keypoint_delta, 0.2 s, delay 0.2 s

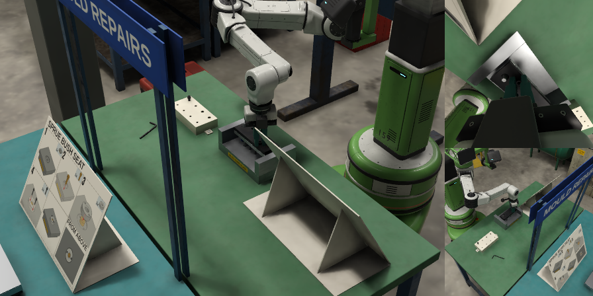R 89 1141 1505, 0 100 0, -100 0 -7, 12. Base. Camera 2103, -2 61 79, 100 3 0

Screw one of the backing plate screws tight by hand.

R500499500482501481518501515
